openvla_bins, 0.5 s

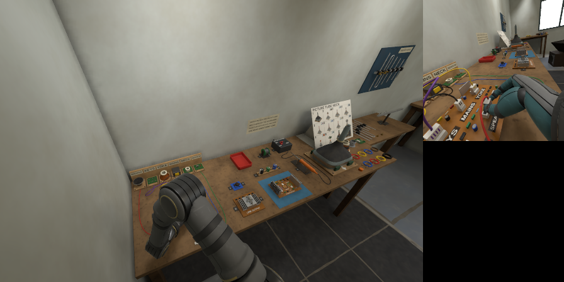R -145 323 786, -30 1 95, 93 -22 30, 3, tips 12 29 105, 13 51 106, 6 38 53. Base. Camera 1544, 0 -81 -59

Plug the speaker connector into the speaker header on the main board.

125 131 138 131 133 131 0 128 128 128 128 128 128 128 128 128 128 128 128
